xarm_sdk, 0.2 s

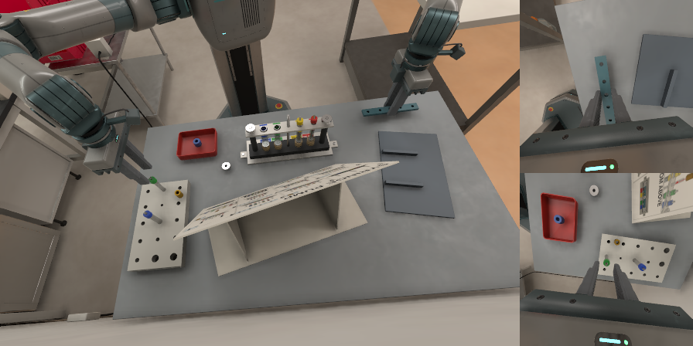R 602 -412 136, 0 0 -100, 97 -25 0, 34. L 596 348 36, -1 0 -100, 97 -25 -1, 23. Camera 992 -161 659, -47 6 -88, 32 94 -10
right.set_servo_cartesian([602.3, -411.6, 135.9, 180.0, 0.0, 75.5])
right.set_gripper_position(228)
left.set_servo_cartesian([595.9, 348.3, 36.5, -179.7, 0.0, 75.5])
left.set_gripper_position(156)

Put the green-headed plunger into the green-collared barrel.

right.set_servo_cartesian([602.7, -410.7, 136.0, 179.9, 0.0, 75.5])
left.set_servo_cartesian([595.7, 348.2, 36.9, -179.7, 0.0, 75.5])
left.set_gripper_position(87)
